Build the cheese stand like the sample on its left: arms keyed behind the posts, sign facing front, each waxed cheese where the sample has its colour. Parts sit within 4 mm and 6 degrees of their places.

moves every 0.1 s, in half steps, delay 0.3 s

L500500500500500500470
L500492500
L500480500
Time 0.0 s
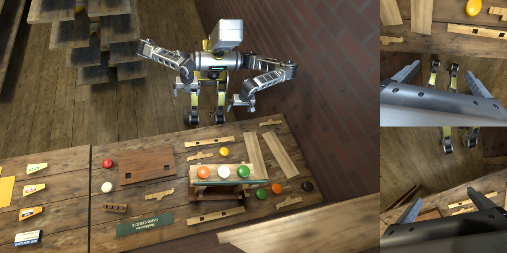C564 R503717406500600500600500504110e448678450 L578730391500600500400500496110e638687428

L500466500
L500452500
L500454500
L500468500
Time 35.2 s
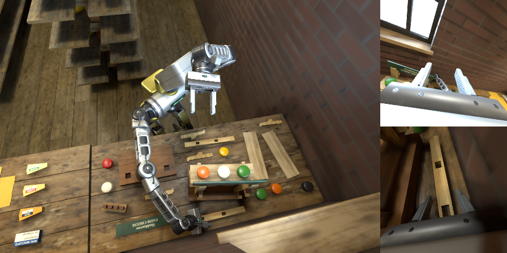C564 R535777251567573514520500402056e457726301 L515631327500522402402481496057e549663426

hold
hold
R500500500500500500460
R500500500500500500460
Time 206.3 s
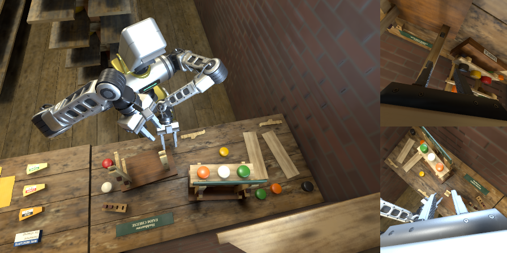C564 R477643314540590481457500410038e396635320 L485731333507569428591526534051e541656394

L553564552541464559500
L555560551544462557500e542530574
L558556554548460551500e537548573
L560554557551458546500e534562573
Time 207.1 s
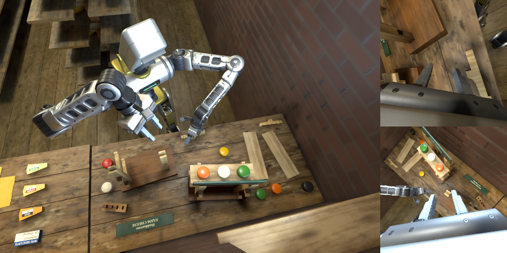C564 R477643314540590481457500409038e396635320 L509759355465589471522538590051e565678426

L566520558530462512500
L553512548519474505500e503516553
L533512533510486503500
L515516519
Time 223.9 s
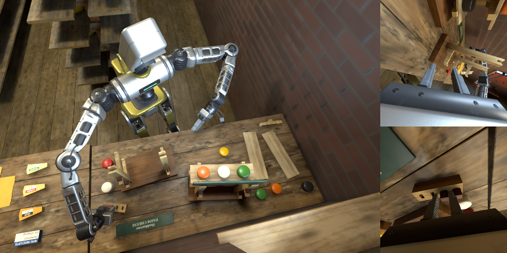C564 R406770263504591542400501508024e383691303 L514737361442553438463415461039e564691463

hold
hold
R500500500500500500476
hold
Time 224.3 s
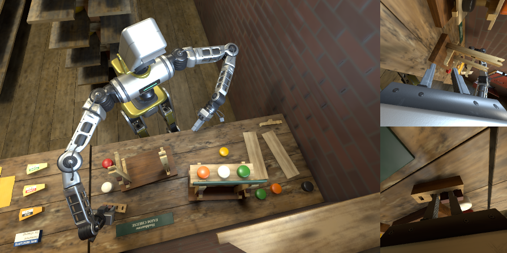C564 R406770263503591542400500508024e384692303 L514737361442553438463415461039e564691463

hold
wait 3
R500484500
R502466499
R503446498500498500500
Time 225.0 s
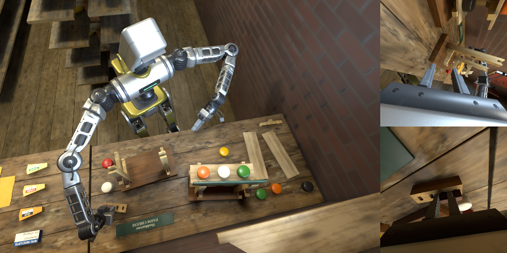C564 R406770263503591542400500508019e384692303 L514737361442553438463415461039e564691463

R513434497502496499500
R539420495500490497500e515460496
R567414491499484496500
R589414497501480494500
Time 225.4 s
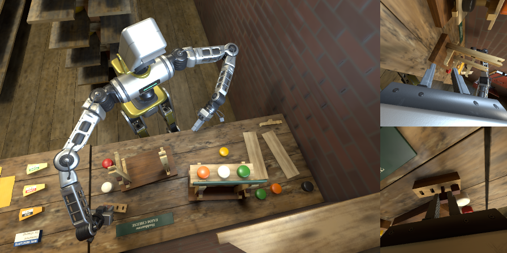C564 R406762262503591542400500507019e381687303 L514737361442553438463415461039e564691463

R599422504501476494500
R608430515499474496500
R612440527499474496500
R615454540500476497500
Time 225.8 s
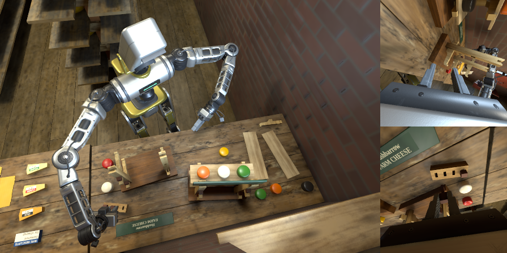C564 R421744261501591542400504495019e391679301 L514737361442553438463415461039e564691463

R615466550500480497500
R614480561500484500500
R609494572501490502500
R601510581501494504500e555490508
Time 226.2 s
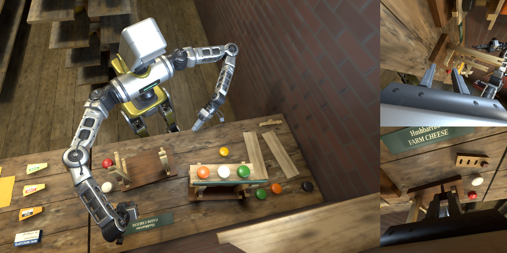C564 R445732268495591541403506476019e404674300 L514737361442553438463415461039e564691463

R592522588499498506500
R579532591499498506500
R564540592500498503500
R541542582
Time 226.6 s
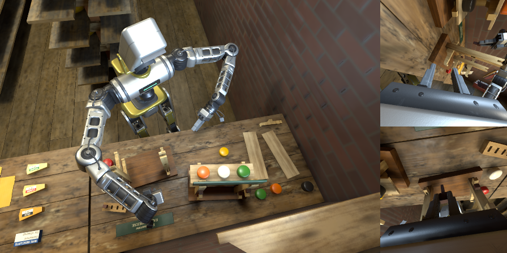C564 R468732283490591541405503469019e416672302 L514737361442553438463415461039e564691463

R519540566501500502500
R500530543501500502500
R494520525
R493508511
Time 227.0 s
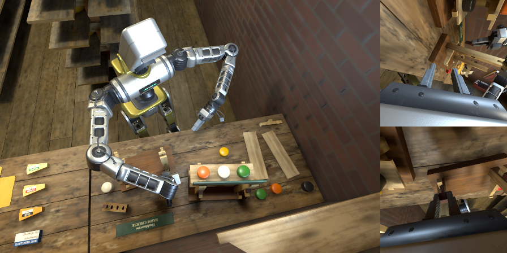C564 R480740302487591540405501468019e420674302 L514737361442553438463415461039e564691463

hold
hold
hold
R500502500
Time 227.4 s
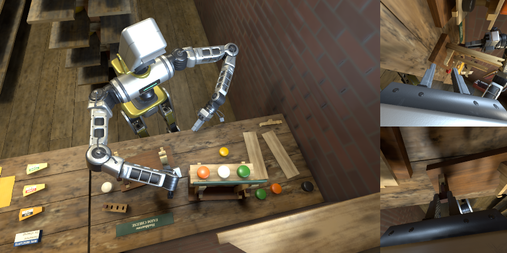C564 R479744306487590541405500468019e419675302 L514737361442553438463415461039e564691463

R500506503
R498508504498502501500
R497508505
R498508504
R500510503
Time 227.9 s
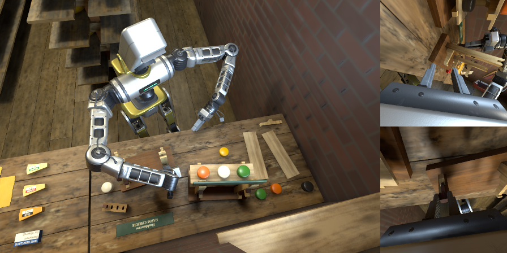C564 R479745307487590541405500468019e419675302 L514737361442553438463415461039e564691463

R500512500
R500512500
R500512500
R500510500
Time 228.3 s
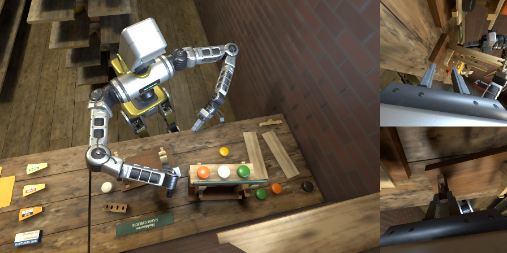C564 R479747307486591540405500469019e419676302 L514737361442553438463415461039e564691463

R500510500
R500512500
R500512500
R500512500
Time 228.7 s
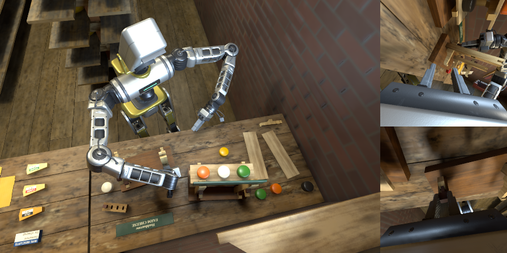C564 R479749307487591540405500469019e419677302 L514737361442553438463415461039e564691463

R500512500
R500512500
R500512500
R500512500
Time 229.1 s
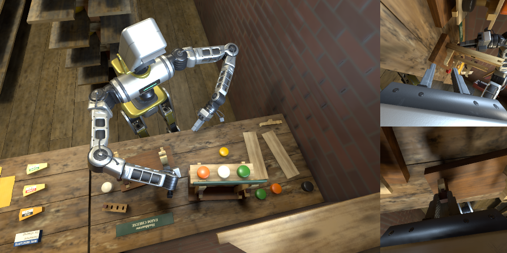C564 R478752307486591540405500469019e420679302 L514737361442553438463415461039e564691463

R500508500
hold
hold
R500504500500502500512
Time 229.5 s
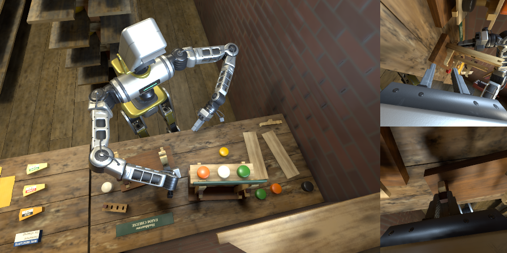C564 R479754307486591540405500469019e420680302 L514737361442553438463415461039e564691463

hold
hold
hold
hold
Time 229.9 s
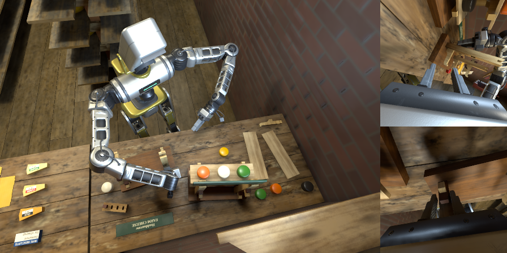C564 R479754307487590541405500470031e420680302 L514737361442553438463415461039e564691463

hold
R500484497 L513504500502500496531
R501468494 L530508499504498492500
R500454487 L558518500510492490500
R497446477499500496500 L584528500517484489500
R491432456497500490500e474464500 L602536501525478486500
